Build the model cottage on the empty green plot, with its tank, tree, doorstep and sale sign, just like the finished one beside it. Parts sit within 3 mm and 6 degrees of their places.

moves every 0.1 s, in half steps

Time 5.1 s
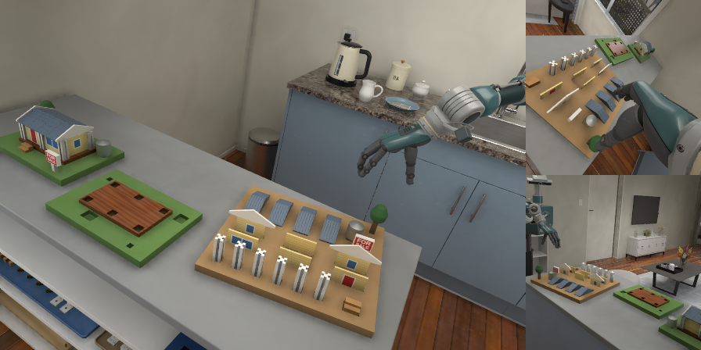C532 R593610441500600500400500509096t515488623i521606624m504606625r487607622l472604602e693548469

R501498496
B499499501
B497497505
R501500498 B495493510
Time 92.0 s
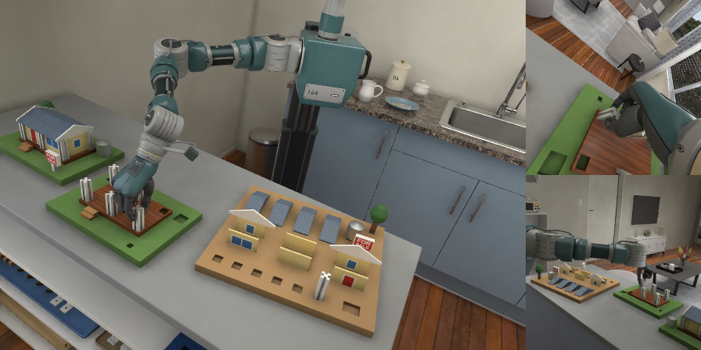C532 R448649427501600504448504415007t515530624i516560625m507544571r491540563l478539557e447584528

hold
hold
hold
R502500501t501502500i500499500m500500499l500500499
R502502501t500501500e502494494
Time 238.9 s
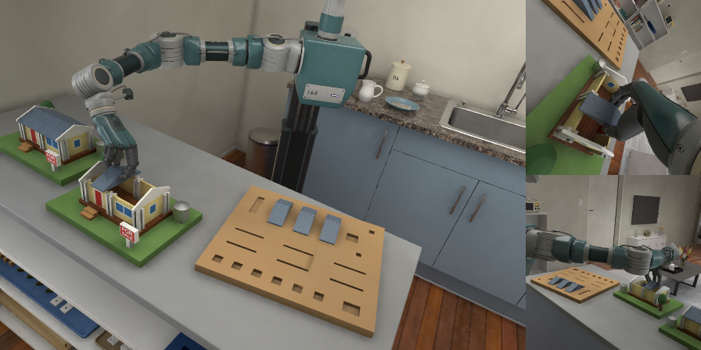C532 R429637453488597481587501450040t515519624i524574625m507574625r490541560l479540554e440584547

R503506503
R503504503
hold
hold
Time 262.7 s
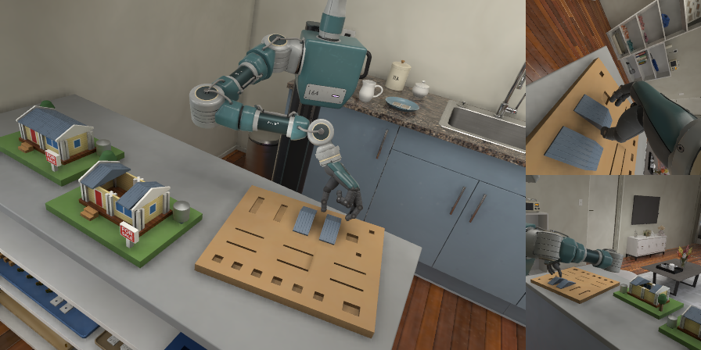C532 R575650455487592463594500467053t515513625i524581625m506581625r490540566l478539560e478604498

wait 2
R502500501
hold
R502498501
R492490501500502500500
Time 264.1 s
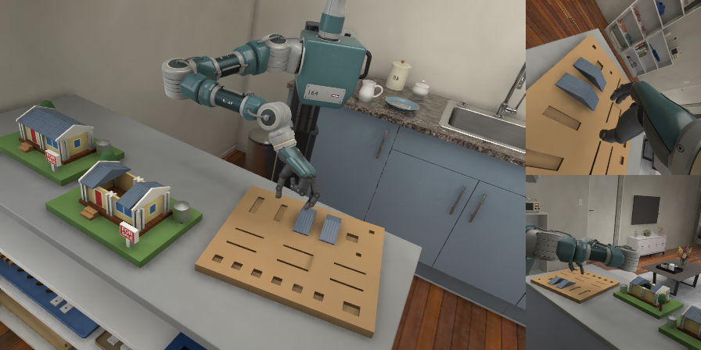C532 R540640450490596473593499462065t515507625i524587625m506587625r490540566l478539560e456594515

R389482487510504498500e458470558
R389482484510506498500e463470555
R389482484510506498500
R389482487511504496500
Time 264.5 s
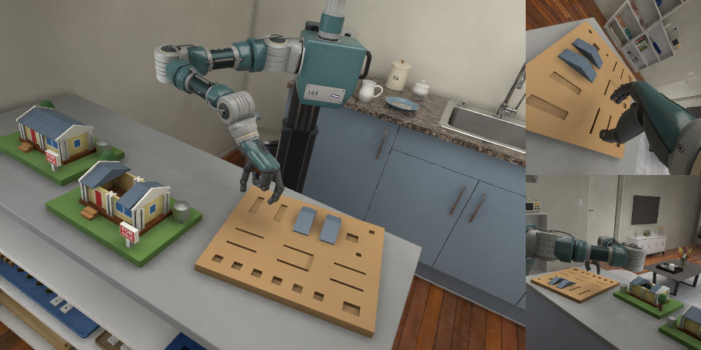C532 R516637447491598480591500459066t515507625i524587625m506587625r490540566l478539560e448588527

R389482487511504496500
R389482487508506496500
R389482487508506496500
R389482487509504495500
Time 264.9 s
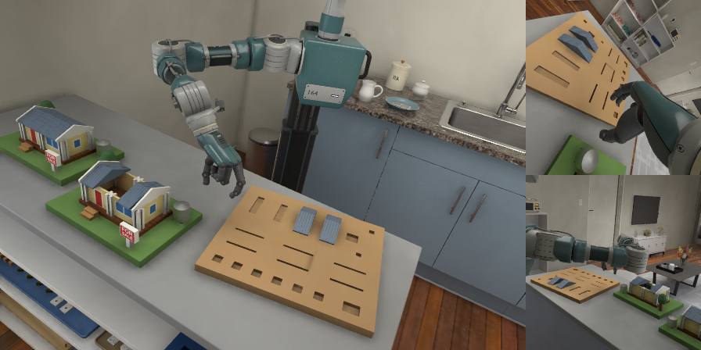C532 R491633444494599488590500456066t515507625i524587625m506587625r490540566l478539560e444586534

R389482487511504496500
R389482487510504498500
R392482487508506496500e505492481
R391484489508506496500e509492474
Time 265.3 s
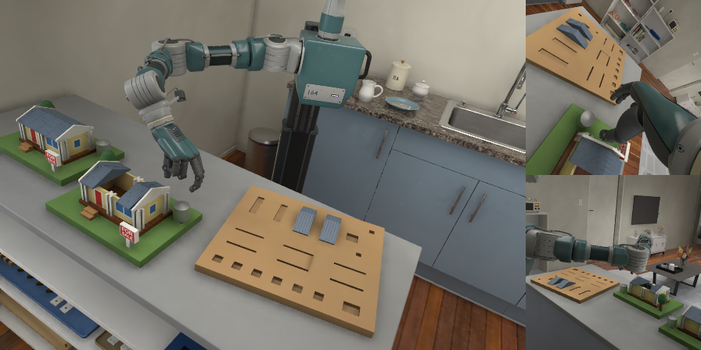C532 R468630441498600495588499453066t515507625i524587625m506587625r490540566l478539560e445585533

R391486489510504498500e516494464
R409492491508504499500
R434498493506504499500
R464506497503502500500
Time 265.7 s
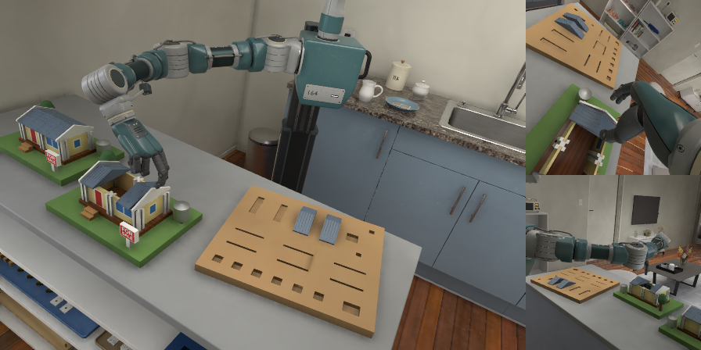C532 R450629438500600500587500450066t515507625i524587625m506587625r490540566l478539560e448584526

R486512501
R497512503
R502506501
R503502503
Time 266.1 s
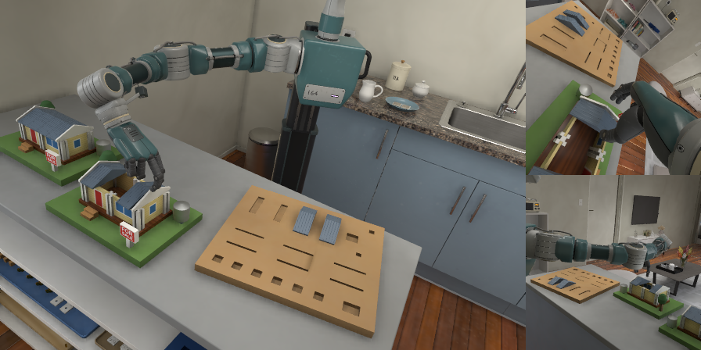C532 R448631438500600500587500450066t515507625i524587625m506587625r490540566l478539560e449585525

hold
hold
R503498503
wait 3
R505496504
hold
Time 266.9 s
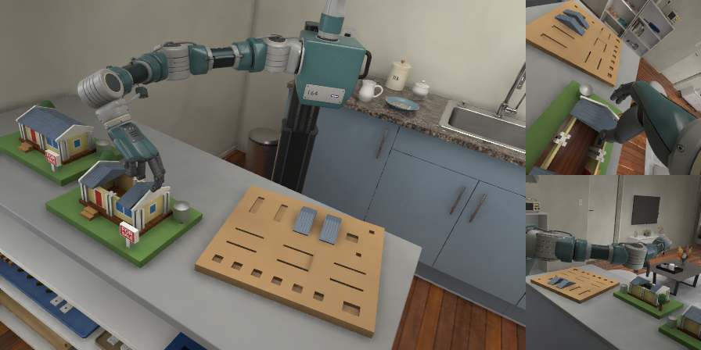C532 R448631438500600500587500450066t515507625i524587625m506587625r490540566l478539560e448585525

R503498503
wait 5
R503500503
R503506503
R502520504
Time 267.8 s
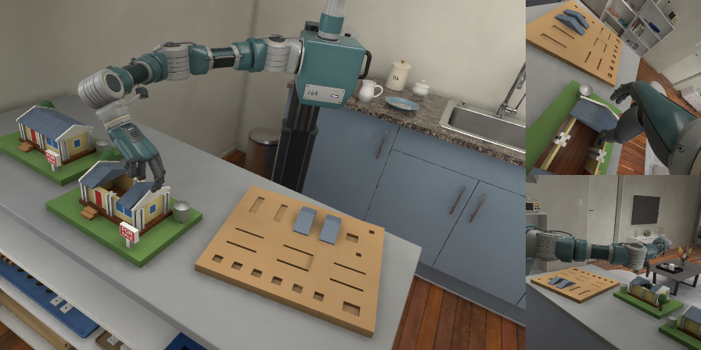C532 R449632438500600500587500450066t515507625i524587625m506587625r490540566l478539560e449586525

R502534504
R502538504
R500534503
R502524504
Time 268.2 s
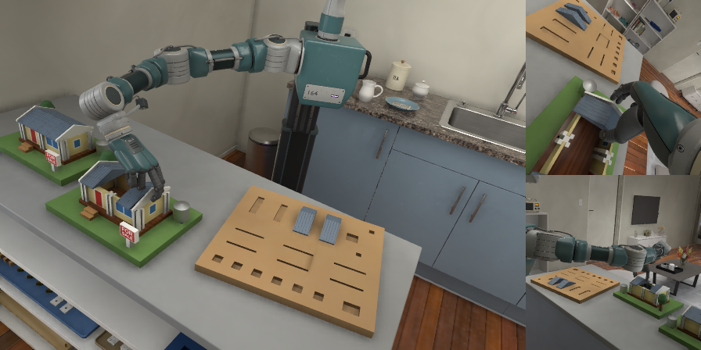C532 R448638438500600500587500450066t515507625i524587625m506587625r490540566l478539560e449588525

R502514504t500502500i500497500m500497500
R498504506t500503500i500498500m500498500l501500499
R492500509t500507500i500497500m500497500r500500497l501500497
R494498508t500499500i500499500m500499500r499500500l501500500
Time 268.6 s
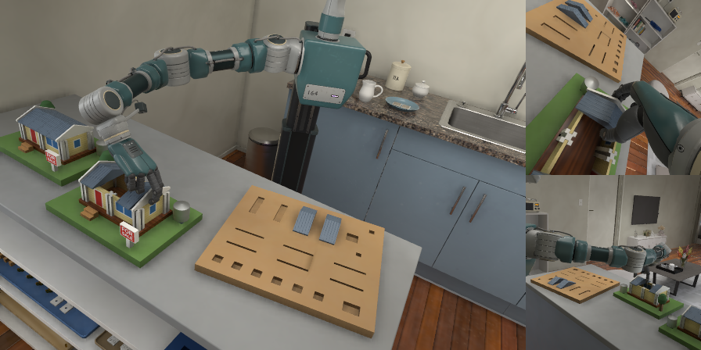C532 R447641439500600500587500450060t515510625i524585625m506585625r490540565l479539559e449589526

Rt500503500i500497500m500497500r500500499l500501500
Rt500498500i501500500m500499500r500500502l500500501
Rt500501500i500498500m500498500r500500501l500500501
Rt500502500
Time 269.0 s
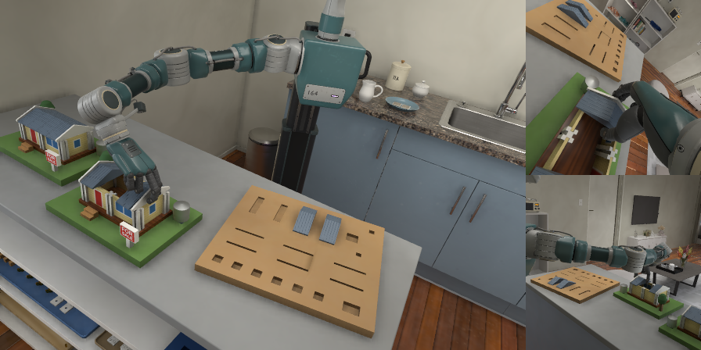C532 R447641439500600500587500450058t515511625i524583625m506583625r490540566l479539560e449589526

R503498503t500506499i499496500m500496499r500500497l500500498
Rt500506499l501500497
Rt500499500i500499500m500499500r500500501l500500501
Ri500501500r500500502l500500502
